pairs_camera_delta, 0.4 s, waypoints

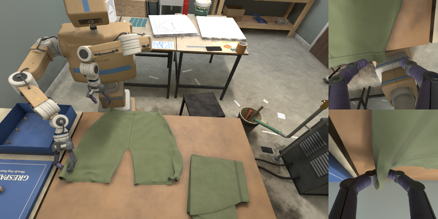R -467 289 776, 11 99 8, 99 -11 9, 0, tips 0 -8 144, 0 8 143. L -372 -42 961, -4 66 75, -99 -14 7, 58, tips 0 38 146, 0 -37 147. Base. Camera 1630, 4 -65 -75

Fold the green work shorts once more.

R: position x=+2 y=+0 z=+0 rotation rx=+0.2 ry=+0.4 rz=+0.1 thumb thumb_x=+0 thumb_y=+22 thumb_z=-12 index index_x=+0 index_y=-28 index_z=-17 | L: position x=+0 y=+0 z=+0 grip=+1 thumb thumb_x=+0 thumb_y=+0 thumb_z=+0 index index_x=+0 index_y=+0 index_z=+0 | base forward=-2 left=-7 turn_left=+0.5
